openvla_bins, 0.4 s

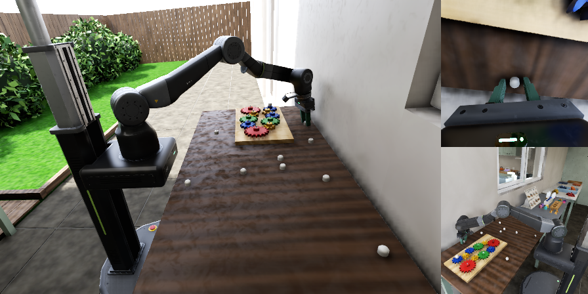R 420 -124 1200, 25 85 47, -17 -44 88, 38. Base. Camera 490, -8 -88 -46

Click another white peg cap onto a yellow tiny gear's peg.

128 128 129 128 128 128 0 128 128 128
